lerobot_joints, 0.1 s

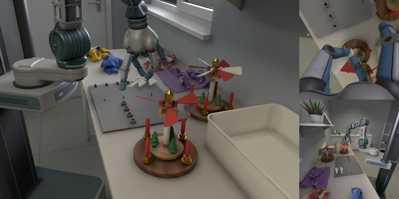R joints -4 35 -3 114 -29 66 30, 523 -68 253, 11 16 -98, 82 -57 -1, 7, tips 0 -12 157, 97 0 156, 0 14 157, -98 0 156. Torso joints 581. Base. Camera 683 -854 563, -16 88 -45, 98 19 3
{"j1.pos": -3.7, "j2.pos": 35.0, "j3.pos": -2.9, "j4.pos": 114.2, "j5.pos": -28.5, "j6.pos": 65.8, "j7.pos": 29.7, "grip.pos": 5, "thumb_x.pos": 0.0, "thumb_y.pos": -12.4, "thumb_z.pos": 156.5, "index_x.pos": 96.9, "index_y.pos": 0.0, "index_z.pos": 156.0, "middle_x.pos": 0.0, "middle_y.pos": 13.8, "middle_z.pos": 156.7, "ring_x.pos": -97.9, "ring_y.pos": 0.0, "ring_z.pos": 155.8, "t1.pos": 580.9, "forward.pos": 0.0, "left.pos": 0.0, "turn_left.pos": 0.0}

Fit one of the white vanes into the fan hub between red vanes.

{"j1.pos": 1.8, "j2.pos": 35.3, "j3.pos": 4.3, "j4.pos": 104.2, "j5.pos": -34.1, "j6.pos": 67.0, "j7.pos": 36.6, "grip.pos": 0, "thumb_x.pos": 0.0, "thumb_y.pos": -5.7, "thumb_z.pos": 153.2, "index_x.pos": 97.6, "index_y.pos": 0.0, "index_z.pos": 156.2, "middle_x.pos": 0.0, "middle_y.pos": 3.0, "middle_z.pos": 151.2, "ring_x.pos": -97.8, "ring_y.pos": 0.0, "ring_z.pos": 155.9, "t1.pos": 580.9, "forward.pos": 0.0, "left.pos": 0.0, "turn_left.pos": 0.0}
